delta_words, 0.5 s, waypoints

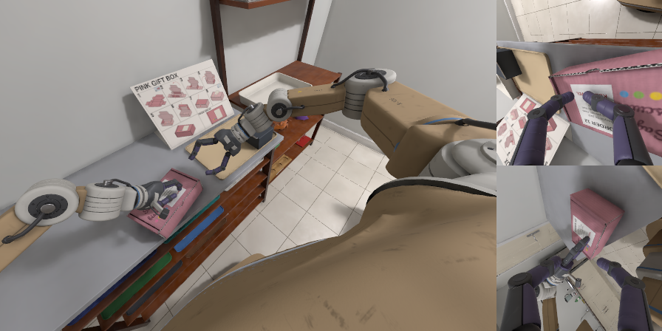R -153 422 337, -78 52 -34, 61 75 -26, 56, tips 0 -36 146, 0 36 147. L -252 511 282, 22 81 54, -57 56 -61, 12, tips 0 14 145, 0 -15 146. Base. Head -32 52. Camera 600, 0 79 62, 100 0 0

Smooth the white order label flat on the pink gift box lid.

R right 0 tipaway 0 open 1t500500500i500500500 L left 22 down 4 away 19 tipaway 0 open 15t500515505i500500500 B500500500 E500500
